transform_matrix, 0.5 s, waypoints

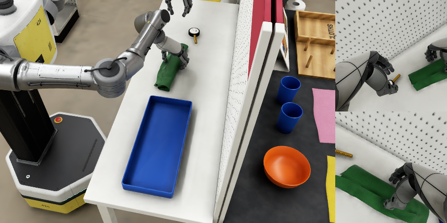R 619 203 31, -1 12 -99, 100 -10 -2, 59, tips 12 13 134, 25 89 135, 7 88 135, -12 89 131. L 598 392 155, 7 -11 -99, -100 6 -8, 40, tips 14 -23 134, 24 -79 135, 6 -79 135, -11 -79 131. Base. Camera 812 -878 988, -13 63 -76, 98 20 0
right matrix: 0.097 0.995 -0.008 0.619 0.988 -0.096 0.125 0.203 0.124 -0.020 -0.992 0.031; gripper: 0.059; thumb: 0.012 0.013 0.134; index: 0.025 0.089 0.135; middle: 0.007 0.088 0.135; ring: -0.012 0.089 0.131
left matrix: -0.068 -0.995 0.070 0.598 -0.992 0.061 -0.109 0.392 0.104 -0.077 -0.992 0.155; gripper: 0.040; thumb: 0.014 -0.023 0.134; index: 0.024 -0.079 0.135; middle: 0.006 -0.079 0.135; ring: -0.011 -0.079 0.131
base: 0.000 0.000 0.000

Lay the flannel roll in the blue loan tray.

right matrix: 0.097 0.995 -0.008 0.629 0.988 -0.095 0.125 0.202 0.123 -0.020 -0.992 0.031; gripper: 0.060; index: 0.024 0.089 0.135; middle: 0.006 0.088 0.135
left index: 0.025 -0.078 0.135
